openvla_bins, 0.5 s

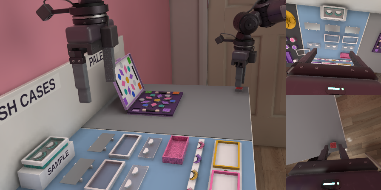R 347 -47 1090, 2 93 37, 49 -33 80, 34. L -87 -19 597, 7 94 35, 29 -35 89, 110. Base. Camera 391, -7 -94 -35

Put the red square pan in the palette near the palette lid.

128 137 131 128 128 128 79 128 128 128 128 128 128 255 128 128 128
